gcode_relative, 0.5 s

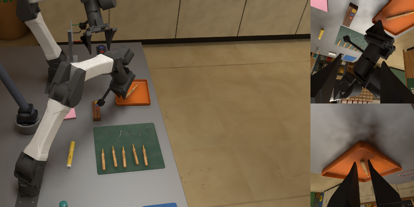R 361 157 35, 26 43 -87, -87 50 -1, 22. L 264 220 227, 27 -56 -79, 90 43 0, 75. Camera 363 -1108 1133, 8 74 -66, 100 -4 8

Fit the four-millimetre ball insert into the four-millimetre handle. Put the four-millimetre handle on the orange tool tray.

T1 G91 G1 X-42.1 Y-65.0 Z31.1 A3.6 B-2.3 C-0.2 S75.0
